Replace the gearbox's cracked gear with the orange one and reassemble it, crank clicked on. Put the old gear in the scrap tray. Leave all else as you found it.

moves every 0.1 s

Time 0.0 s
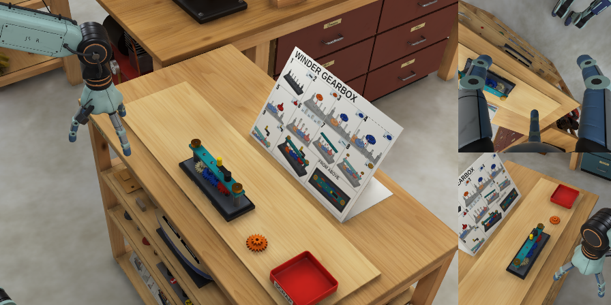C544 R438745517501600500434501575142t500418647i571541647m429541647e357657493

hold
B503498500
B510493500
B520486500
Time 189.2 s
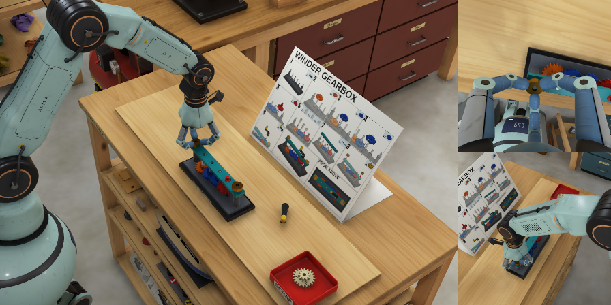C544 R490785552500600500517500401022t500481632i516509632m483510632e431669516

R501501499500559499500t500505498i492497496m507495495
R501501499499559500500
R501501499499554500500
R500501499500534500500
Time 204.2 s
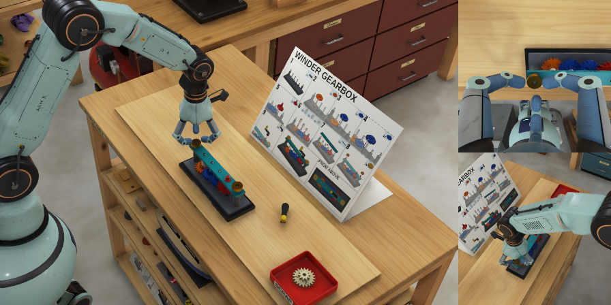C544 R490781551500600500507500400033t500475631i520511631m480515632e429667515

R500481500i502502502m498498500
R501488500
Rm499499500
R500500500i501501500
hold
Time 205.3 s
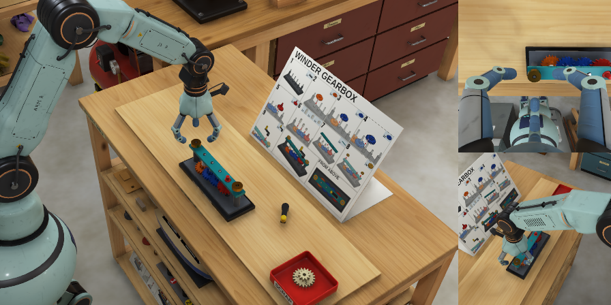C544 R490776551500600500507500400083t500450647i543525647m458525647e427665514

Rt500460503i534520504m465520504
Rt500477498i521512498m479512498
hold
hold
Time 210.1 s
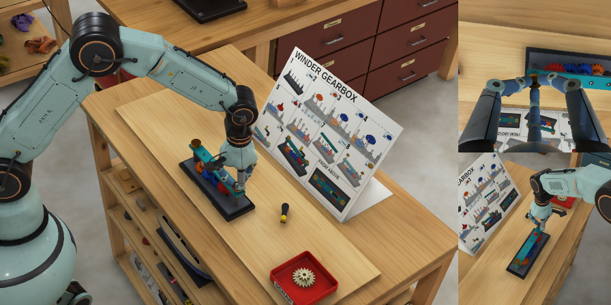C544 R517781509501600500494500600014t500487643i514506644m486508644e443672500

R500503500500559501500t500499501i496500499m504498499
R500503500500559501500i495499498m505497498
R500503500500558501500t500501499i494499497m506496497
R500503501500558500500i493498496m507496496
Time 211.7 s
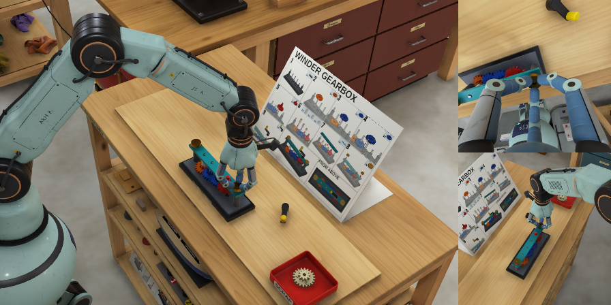C544 R517781509500600500474500403014t500487644i514506644m486508645e444672500

R501503500499559500500
R501503500499558500500
R501503500500554500500
R501503500500535500500
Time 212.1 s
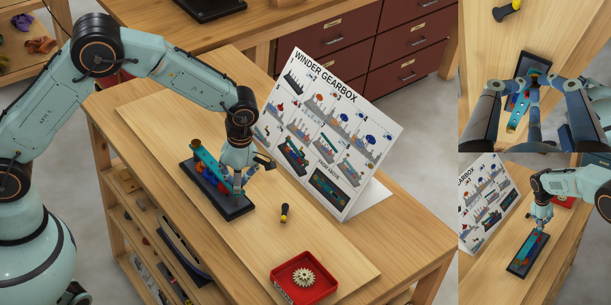C544 R517781509500600500410500457014t500487643i514506644m486508645e443672500

hold
hold
hold
R501503500500503500500t500504498i490496495m510494495
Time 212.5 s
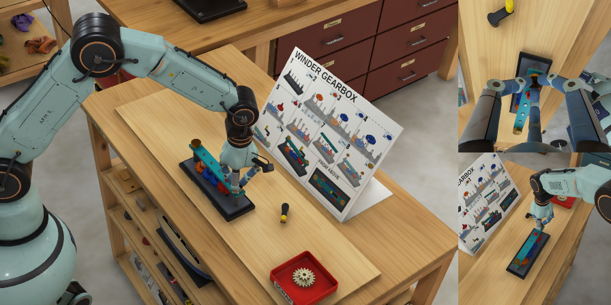C544 R517781509500600500405500468014t500487643i514506644m486508645e444672500

R501503500500501500500t500498500i497500498m503498498
R501503500500478500500t500491502i505504501m495502501
R502503500501454500500t500488503i508506502m493504502
R501503501501442500500t500487504i509506503m492506503
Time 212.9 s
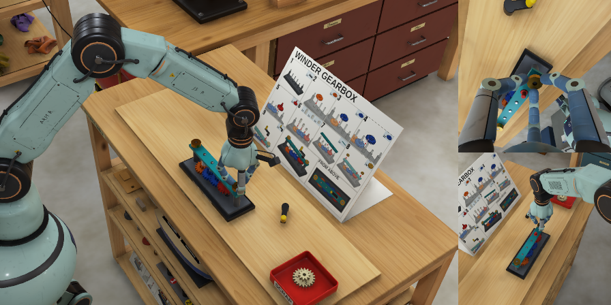C544 R517781509500600500420501441023t500480645i517509645m483508645e444672500

R500502500500439500500t500494502i505503502m493506503
R500501500500440500500t500499501
R500500501500441500500t500501500m500501500
R500500501501441500500m501499500
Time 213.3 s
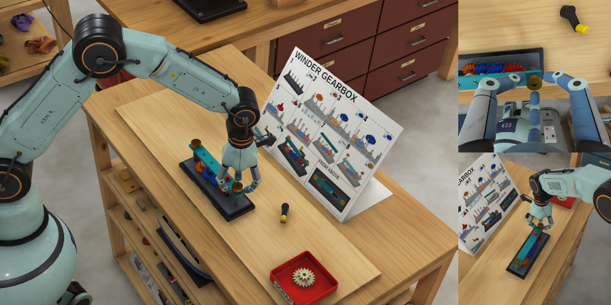C544 R517782509500600500509500400036t500474647i522513647m477514647e444673500

R500500501501441500500
R499500500500441500500
R499500500500441500500
R500500500501442500500m501500499
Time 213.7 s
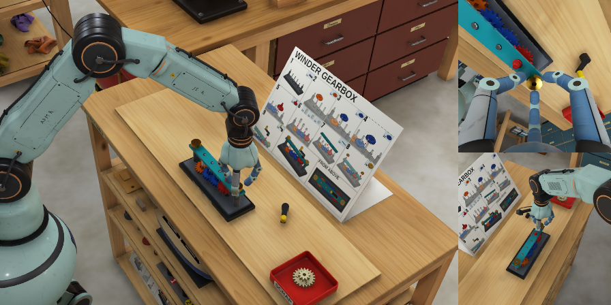C544 R517782510500600500583500445035t500475647i522513647m478513647e444673501

R500500500501441500500
R499500500500441500500
R499500500500441500500
R499500500501441500500
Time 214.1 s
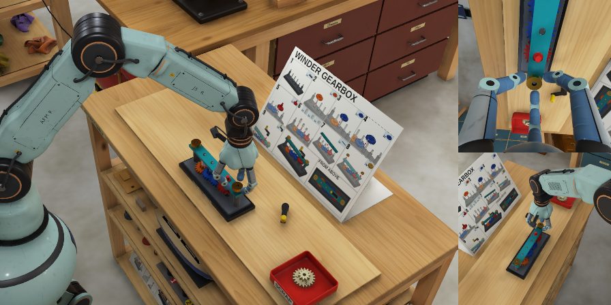C544 R517782510500600500595500531034t500475647i522513647m479513646e444672501

R500500500501441500500
R500500500500442500500
R500500499500441500500
R500500499500441500500
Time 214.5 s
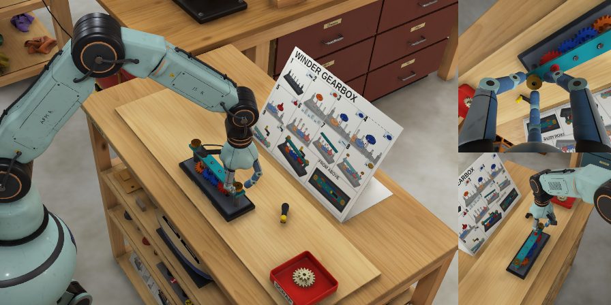C544 R517782509500600500535500594034t500475647i522513647m479513646e444672500

R500500499500441500500t500505500i495498500m503498500
R500500500501441500500
R500500500501445500500t500505500i495497500m503498500
R500500499500463500500t500501500i499499500
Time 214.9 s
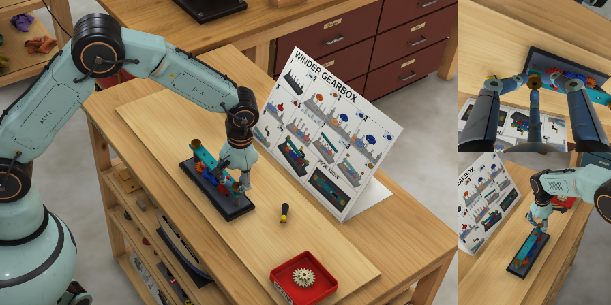C544 R517782509500600500454500589026t500480647i518510647m482511646e444672500

R500500499500488500500t500505498i495496497m505497498
R500500500500520500500t500509496i489494494m510494495
R500500501500546500500t500507497i491495496m508495496
R500500501499556500500t500507497i490496496m509494496
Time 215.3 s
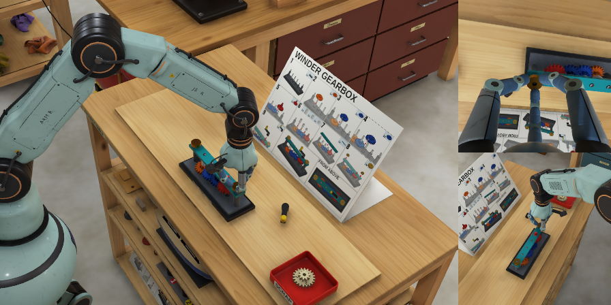C544 R517782509500600500492500600021t500482646i516508646m484510645e444672500

R500500501499559500500t500508496i489496495m510493495
R500500501500559500500t500509496i487495494m511492494
R500500501500560500500t500510495i486495493m512491493
R501501501500559500500t500509496i488496494m510492494
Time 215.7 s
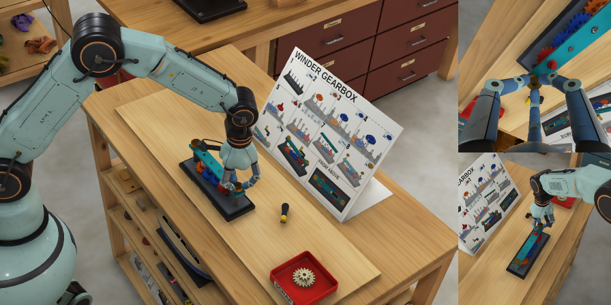C544 R517781510500600500573500568017t500483645i514507644m485509645e443672500

R501501501499559500500t500504499i494500498m505496498
R501503500499559501500t500499500i497500499m502499499
R501503500500559500500t500500501i496499499m504498499
R500503500500559500500t500501500i495498498m505498498
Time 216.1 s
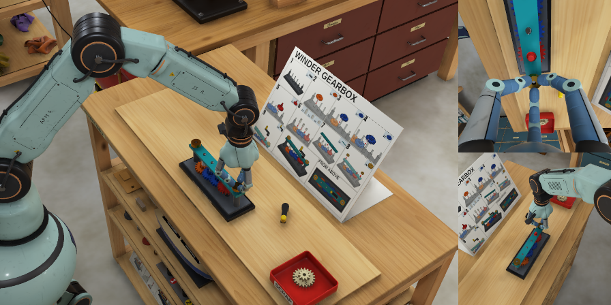C544 R517781510500600500600500497014t500486644i513506644m486508644e444672501

R500503500500559500500t500502499i494498497m506497497
R500503500500559500500t500503499i493497497m507496497
R500503500500559500500t500504498i492497496m508496496
R500503500500559501500i491496495m509495495
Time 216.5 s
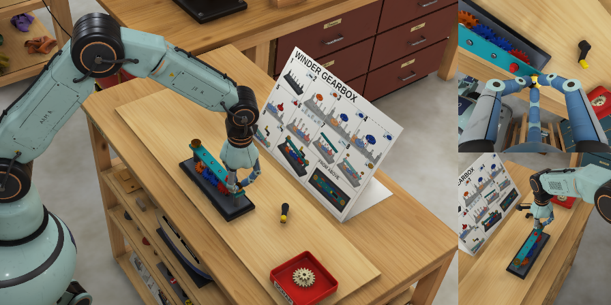C544 R517781509501600500551500414014t500486644i513506644m486508644e444672500

R500503500500559501500t500505498i489495495m510494495
R500503500499560500500
R500503500499559500500t500506497i488495494m511494494
R500503500500559500500
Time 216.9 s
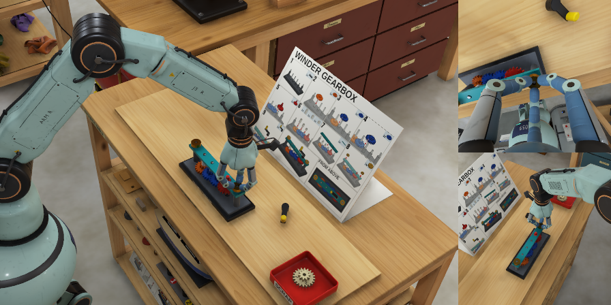C544 R517781509501600500464500407014t500487644i513507644m486508644e444672500

R500503500500558500500t500505498i490495495m510494495
R500503500500559501500
R500503500500555501500t500504498i491496495m509495495
R500503500500534500500m508495496
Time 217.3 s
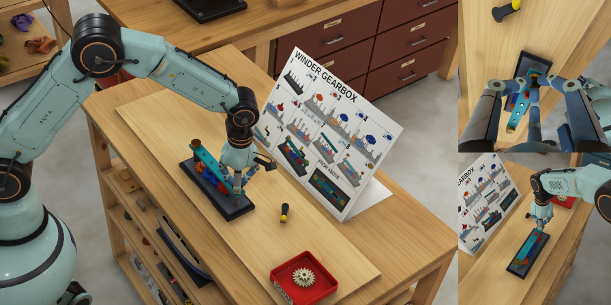C544 R517781509500600500407500463014t500487644i513507644m486508645e444672500

R501503500500512500500t500503498i492496496m507496496
hold
Rm508495496
R501503501500500500500
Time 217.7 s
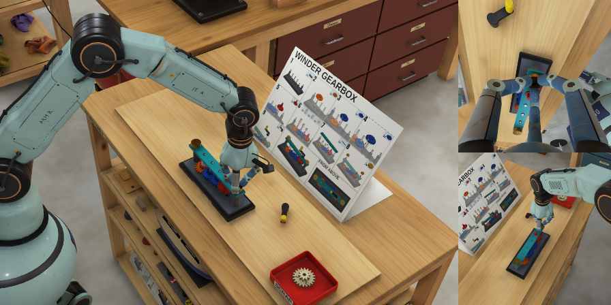C544 R517781509500600500405500468014t500487644i513507644m485508644e444672500

R501503501500502500500t500500499i495498498m505497498
R501503500500500500500t500493502i503502501m498501501
R501503501500479500500t500489503i508505502m493504502
R501503501500454500500t500489503i509506502m492504502
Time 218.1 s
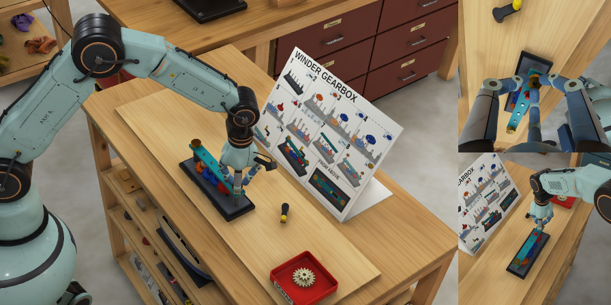C544 R517781509500600500414500449024t500479646i517510645m483509645e444672500

R500503500500443500500i509505502m492505503
R500501500501441500500i504502501m494504502
R500500501501441500500i501500500m499501500
R500500501501441500500i499500500
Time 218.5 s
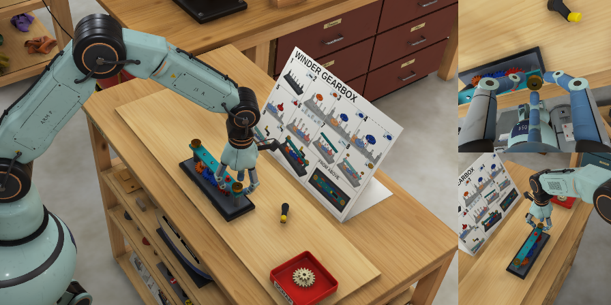C544 R517782509500600500486500401036t500475646i523513647m477513647e444673500

R500500500500441500500m502499499
R500500500500440499500m501499500
R499500501501441500500
R499500501501441500500
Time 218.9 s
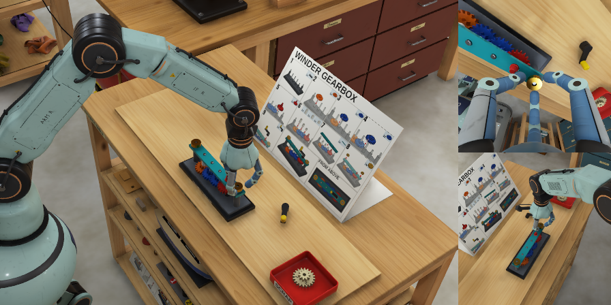C544 R517782510500600500569500427035t500474646i522513647m478513647e444673501

R500500500500441500500
R500500500500441500500
R499500500501440500500
R499500500501441500500
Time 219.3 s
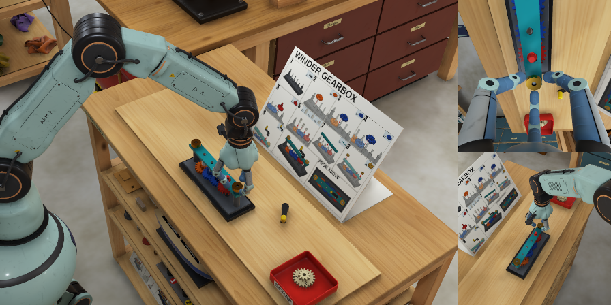C544 R517782510500600500600500510035t500474646i522513647m478512647e444672500

R500500499500442500500
R500500499500441500500
R499500500500441500500
R499500500500441500500
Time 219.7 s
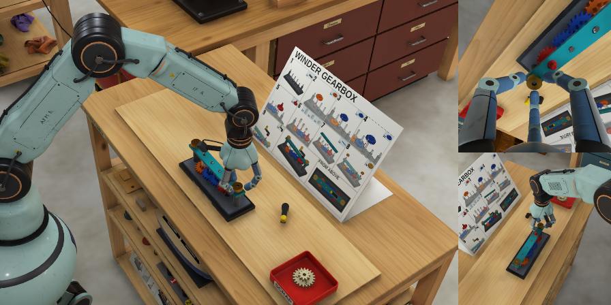C544 R517782509500600500555500583035t500474646i522513647m478512647e444672500

R500500499501441500500
R501500499501441500500t500505500i496497500m505498500
R500500499500441500500
R500500500500444499500t500505500i496497500m505497500
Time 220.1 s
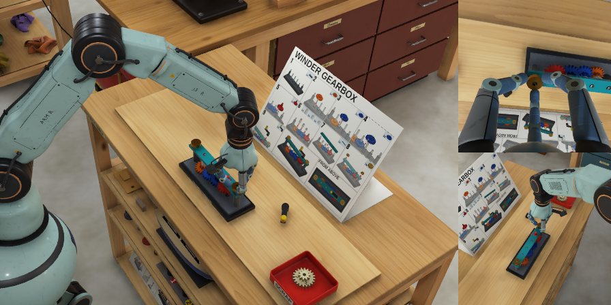C544 R517782509500600500469500595027t500479646i519511647m482511647e444672500

R500500500500463500500t500501500i498499499m502498499
R500500500500487500500t500505498i492496497m508495497
R500500500500520500500t500510495i487493493m513493493
R499500500500546500500t500509496i489494495m512494494
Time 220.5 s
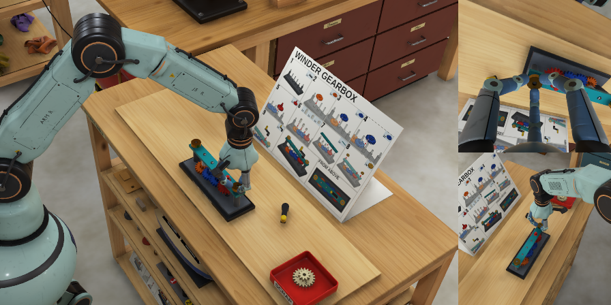C544 R517782509500600500461500592022t500481646i516508646m483509646e444672500

R500500500500557500500i489495495m511493494
R500501501499559500500i489496495m512492494
R500501501499559500500t500502499i494500498m506495497
R500501501500559500500i495501498m505495497
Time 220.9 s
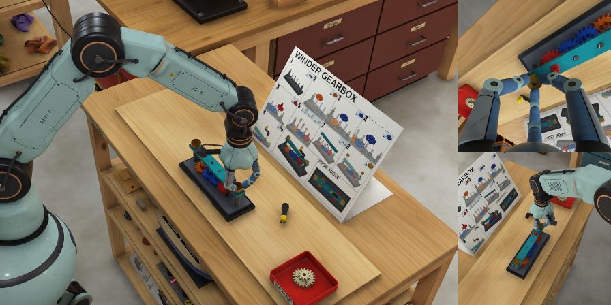C544 R517782509500600500546500589020t500482645i516507645m484510646e444672501

R501501501500559500500t500502500
R501501500500560500500
R501501500500559500500
R501501501500558500500
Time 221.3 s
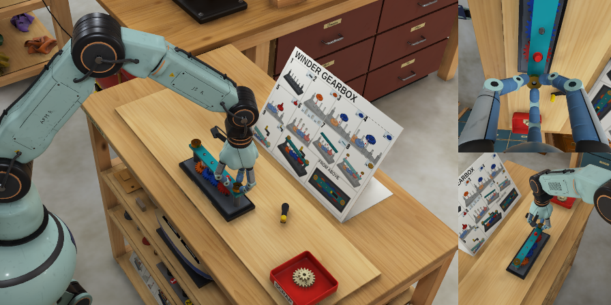C544 R517782510500600500598500519020t500481646i515508645m484509646e444672501

R501502501500559500500
R500502500500559500500i496501499m505495497
R501502500500559500500
R501502500500559500500
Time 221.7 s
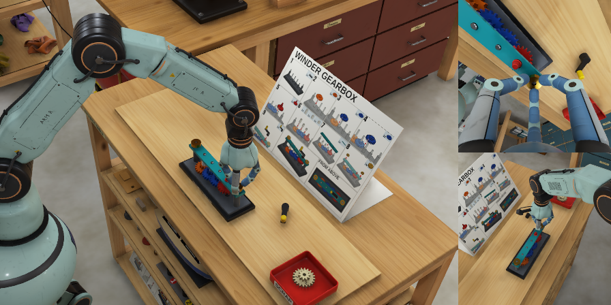C544 R517782510500600500568500427020t500481646i514509644m483509646e444673501

R501501500500559500500
R500501500500559500500
R500502500500560500500
R500502499500560501500
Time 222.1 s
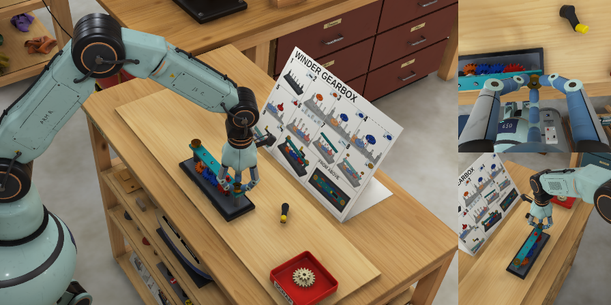C544 R517782509500600500486500401020t500482646i514509645m483509646e444672500

R500501499499559501500
R500501500499559500500
R500502500499559500500i498500500m507495497
R500502499500555500500
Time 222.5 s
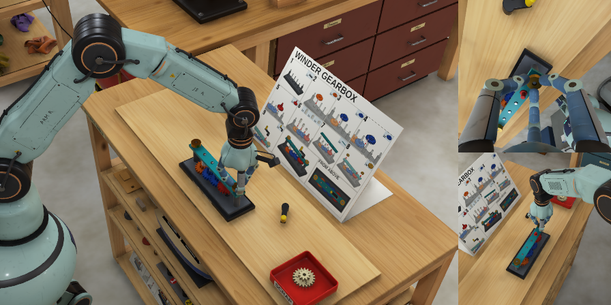C544 R517782509500600500414500449020t500482646i515509645m483509646e444673500

R500501500500534500500
R500501500500512500500
hold
Rt500503498i497499499
R501502500500500500500t500502499m504497498
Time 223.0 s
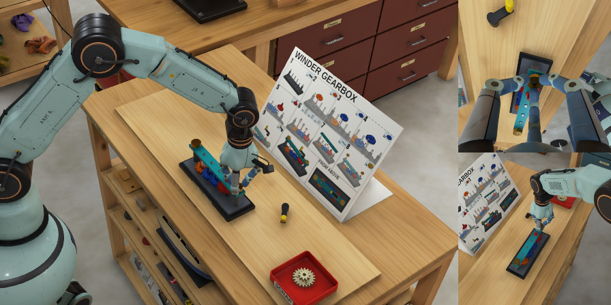C544 R517782509500600500405500468020t500482646i515509645m484508646e444672500

R501502500500502500500t500501500i499500500m501499500
R500502500500500500500t500498501i501501500m499500500
R500502500500479500500t500496500i503502500m497501500
R501502500500454500500t500495500i504502500m497502500
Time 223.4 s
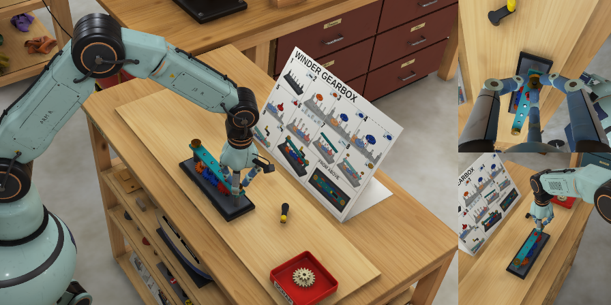C544 R517782509500600500406500465022t500481646i516509645m483509646e444672500

R501501500500442500500t500497500i503502500
R500500500500441500500m499501500
R500500501501442500500
R500500501501441500500t500499500i501500501m499500500
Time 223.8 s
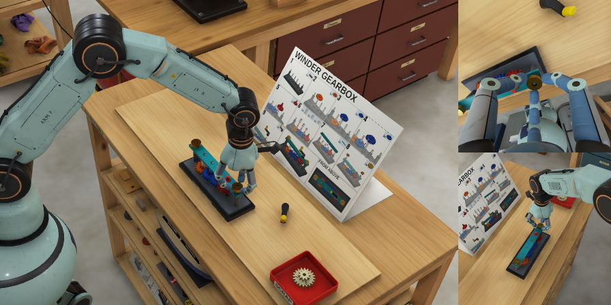C544 R517782509500600500465500406029t500477646i519511645m480511646e444673500

R500500500500441500500t500498500i502501501m499501500
R500500500500441500500
R500500501501440500500
R499500501501441500500
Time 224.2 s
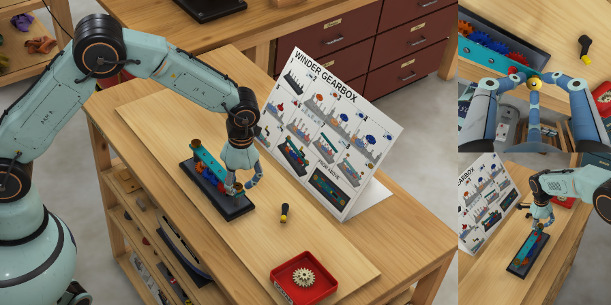C544 R517782510500600500561500421032t500475646i521512646m479512646e444673501

R499500500501441500500t500500501
R499500500501442500500
R500500500500441500500i501500500
R500500500500441500500m499501501
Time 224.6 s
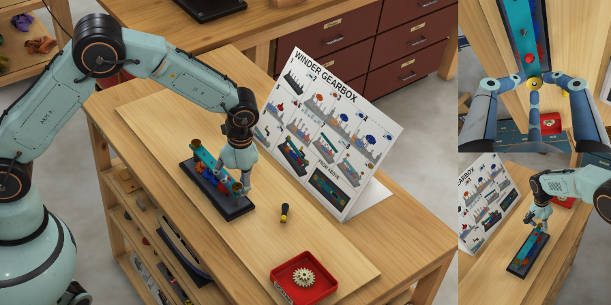C544 R517782510500600500600500498033t500475647i521512646m479512646e444673501

R499500500501441500500
R499500499501441500500
R500500499500441500500
R500500500500441499500
